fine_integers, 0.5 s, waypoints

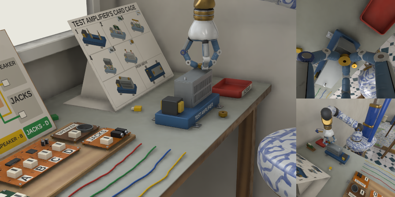R 487 15 113, 1 0 -100, -94 -35 -1, 22, tips 0 -23 133, 14 9 133, -14 9 132. Camera -462 1105 503, 70 -64 -32, -68 -73 -2
48725,1451,11319,-25749,17917,-113,2153,0,-2252,13263,1446,926,13292,-1372,934,13213

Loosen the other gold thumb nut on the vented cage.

48831,1587,11355,-14655,27786,-131,3507,0,-2428,13264,2302,1353,13165,-2231,1308,13259
